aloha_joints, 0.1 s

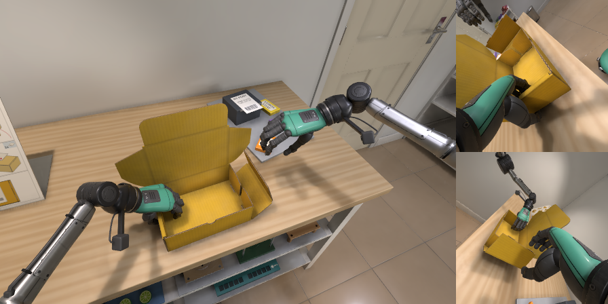R joints 76 61 -68 82 134 -66 -79, 539 -217 174, 17 35 -92, 6 93 37, 51, tips 15 14 124, 21 79 125, 4 80 125, -12 81 122, -27 82 110. L joints 58 39 -59 84 87 -64 -58, 538 103 19, 15 0 -99, -7 100 -1, 38, tips 15 -20 124, 21 -74 125, 4 -73 125, -13 -74 121, -27 -76 109. Torso joints 283. Base. Camera 183 72 614, 64 -27 -72, -35 -94 3
[1.019, 0.674, -1.026, 1.464, 1.522, -1.111, -1.004, 0.40, 0.015, -0.020, 0.124, 0.021, -0.074, 0.125, 0.004, -0.073, 0.125, -0.013, -0.074, 0.121, -0.027, -0.076, 0.109, 1.327, 1.059, -1.189, 1.424, 2.338, -1.160, -1.377, 0.53, 0.015, 0.014, 0.124, 0.021, 0.079, 0.125, 0.004, 0.080, 0.125, -0.012, 0.081, 0.122, -0.027, 0.082, 0.110, 0.283, 0.000, 0.000, 0.000]

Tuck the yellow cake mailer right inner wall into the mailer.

[1.014, 0.670, -1.047, 1.448, 1.499, -1.115, -1.010, 0.37, 0.015, -0.021, 0.124, 0.023, -0.068, 0.125, 0.004, -0.073, 0.125, -0.013, -0.074, 0.121, -0.028, -0.075, 0.109, 1.309, 0.934, -1.163, 1.170, 2.382, -1.380, -1.607, 0.50, 0.015, 0.015, 0.124, 0.021, 0.077, 0.125, 0.004, 0.078, 0.125, -0.012, 0.078, 0.122, -0.027, 0.081, 0.110, 0.282, 0.000, 0.000, 0.000]
